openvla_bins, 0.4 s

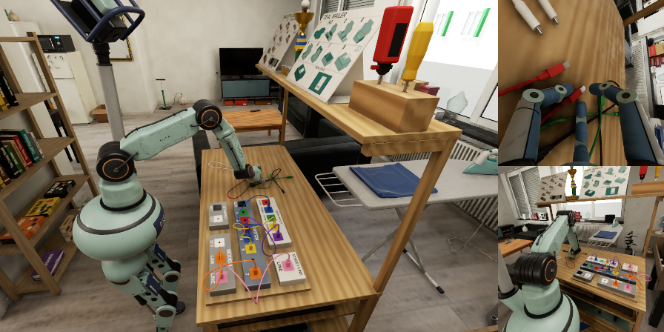R 57 58 1376, 34 12 93, 91 -30 -30, 29, tips 0 -23 146, 20 12 146, -18 11 146. Base. Camera 1580, 0 -87 -50

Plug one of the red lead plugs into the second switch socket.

127 128 128 128 128 128 53 128 129 129 127 127 128 128 127 129 128 128 128
